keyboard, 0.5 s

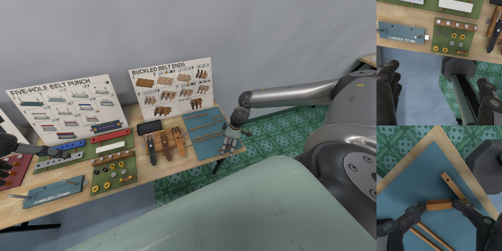R 242 676 374, 0 100 -4, -30 -4 -95, 43, tips 0 -32 145, 23 103 129, 0 29 147, -23 103 129. L -443 357 121, 0 100 0, 93 0 37, 126, tips 0 76 145, 23 -74 147, 0 -74 147, -23 -74 147. Base. Head -22 54. Camera 704, 0 81 59, 100 0 0

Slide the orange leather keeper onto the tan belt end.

R> a5 r12 s2 e1 x17 thumb 0 2 0 index 0 -6 5 middle 0 -4 -2 ring 0 -4 4
